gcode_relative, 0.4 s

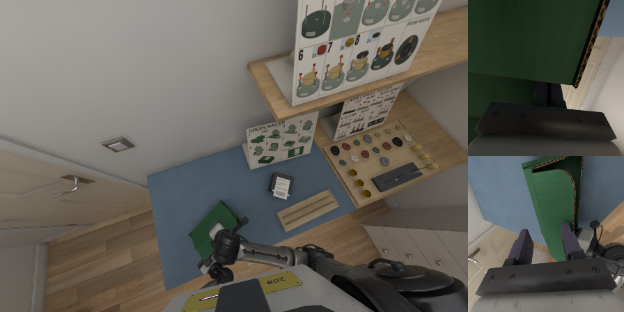R 174 58 248, 25 17 -95, -78 -55 -30, 48. L 110 176 108, 78 54 -31, -57 82 0, 2. Base. Head -12 69. Camera 215 -11 974, 36 -7 -93, -20 -98 0

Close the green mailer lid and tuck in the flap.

T1 G91 G1 X0.0 Y-0.4 Z0.1 A0.1 B-0.2 C0.0 S48.3
T2 G91 G1 X0.3 Y-0.2 Z0.4 A0.2 B0.1 C-0.1 S19.4
